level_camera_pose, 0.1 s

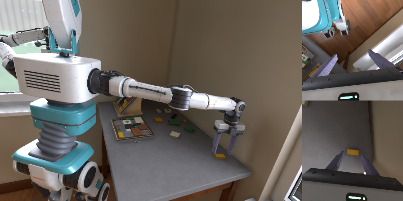R 412 504 698, -1 100 0, 100 1 3, 70. L -579 276 1019, 0 100 0, -97 0 24, 128. Base. Camera 548, 3 35 94, 100 -9 0
R603626425499600500600501503070 L355569505500600500403500524128 B500500500

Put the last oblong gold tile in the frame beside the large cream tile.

R603626425500600500600500503070
